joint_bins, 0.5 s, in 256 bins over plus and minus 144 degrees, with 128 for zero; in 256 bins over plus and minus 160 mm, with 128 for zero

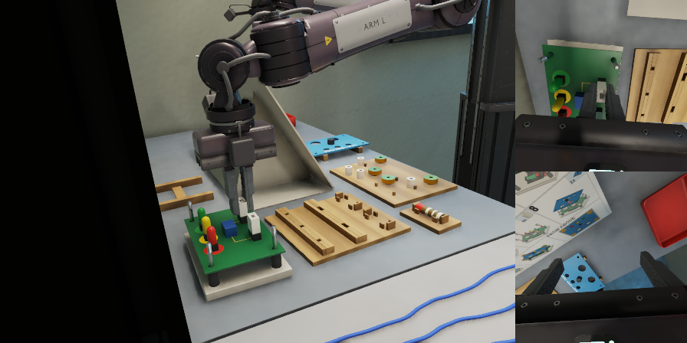R joints 0 -7 -9 106 -22 -108 31, 429 -112 212, 0 0 -100, 0 -100 0, 110. L joints 6 6 29 76 -23 -83 -71, 437 417 70, 0 0 -100, -90 -43 0, 11. Torso joints 931. Base. Camera 334 938 322, 13 -93 -36, -99 -10 -9

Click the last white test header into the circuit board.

128 128 128 128 128 128 128 255 128 128 128 128 128 128 128 61 128 128 128 128
